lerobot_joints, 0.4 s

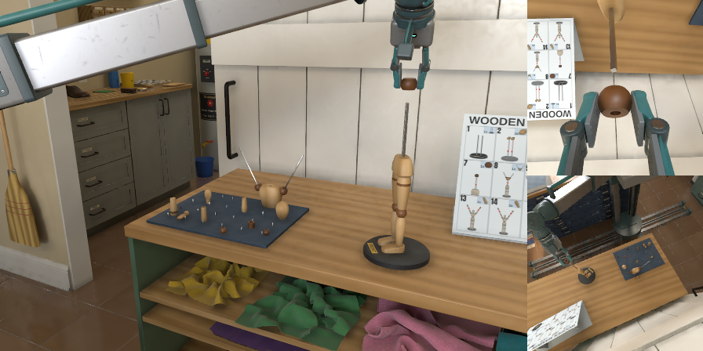R joints 53 104 236 238 26 -89 -57, 708 -706 378, 49 8 -87, -13 99 2, 30. Torso joints 703. Base. Camera -230 -880 474, 84 45 -30, 46 -89 -2
{"j1.pos": 53.0, "j2.pos": 103.8, "j3.pos": 236.4, "j4.pos": 237.7, "j5.pos": 26.3, "j6.pos": -88.9, "j7.pos": -57.2, "grip.pos": 31, "t1.pos": 703.0, "forward.pos": 0.0, "left.pos": 0.0, "turn_left.pos": 0.0}

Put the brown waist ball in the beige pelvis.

{"j1.pos": 53.0, "j2.pos": 103.0, "j3.pos": 234.7, "j4.pos": 235.9, "j5.pos": 26.2, "j6.pos": -88.1, "j7.pos": -57.5, "grip.pos": 0, "t1.pos": 703.0, "forward.pos": 0.0, "left.pos": -0.1, "turn_left.pos": 0.0}
